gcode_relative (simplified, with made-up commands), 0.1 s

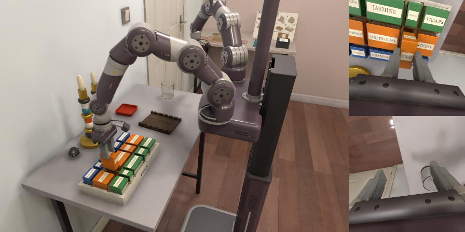R 353 -546 239, 0 0 -100, 0 100 0, 94. L 441 359 160, 0 0 -100, -1 100 0, 30. Base. Camera -69 995 813, 29 -80 -53, -94 -35 1

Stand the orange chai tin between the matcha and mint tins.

T2 G91 G1 X0.2 Y0.1 Z-11.2 A0.0 B0.0 C0.0 S0.0
